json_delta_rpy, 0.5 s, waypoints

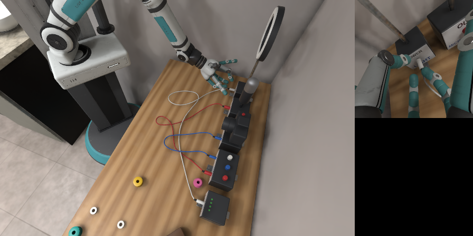R 469 584 82, 70 55 -45, -36 -28 -89, 29, tips 0 -22 146, 112 -36 130, 13 18 146, -13 18 146, -113 -37 129. Camera 868 65 719, -46 27 -85, 51 86 -1

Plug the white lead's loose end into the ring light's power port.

{"arm": {"position": {"x": 14.3, "y": 10.8, "z": -9.9}, "rotation": {"roll": -9.0, "pitch": 11.4, "yaw": -1.0}, "thumb": {"thumb_x": 0.0, "thumb_y": 0.0, "thumb_z": -0.4}, "index": {"index_x": 0.8, "index_y": -0.2, "index_z": -0.8}, "middle": {"middle_x": 0.0, "middle_y": 0.2, "middle_z": 0.0}, "ring": {"ring_x": 0.3, "ring_y": -0.1, "ring_z": -0.2}, "little": {"little_x": -0.1, "little_y": 0.1, "little_z": -0.1}}}
